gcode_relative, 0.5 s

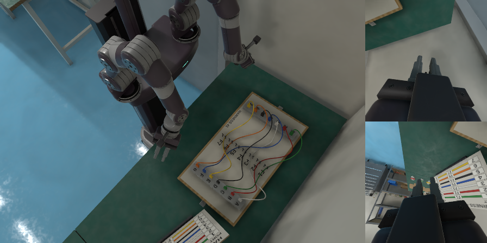R 338 -302 257, 0 -61 -79, 88 38 -29, 22. L 336 302 254, 0 62 -79, -89 36 28, 22. Base. Camera 713 -429 1305, -35 26 -90, 75 66 -10

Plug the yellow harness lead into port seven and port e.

M2
